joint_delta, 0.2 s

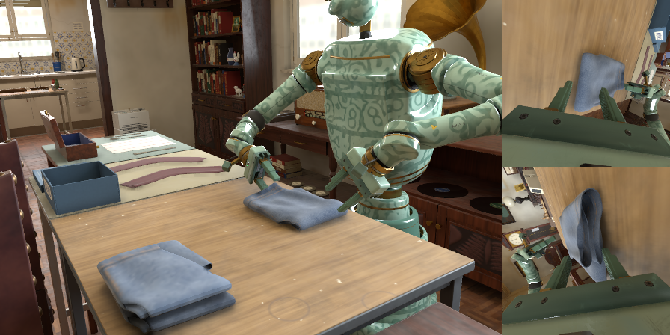R joints 57 31 -65 94 112 -51 48, 495 22 46, 2 88 -47, -1 -47 -88, 58. L joints 61 77 -64 106 129 -57 31, 495 297 88, 26 -65 -72, -1 -74 67, 51. Torso joints 235. Base. Camera 1180 1042 443, -50 -82 -27, -85 53 -4

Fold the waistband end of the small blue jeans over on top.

R505502499507497500510500 B500500500
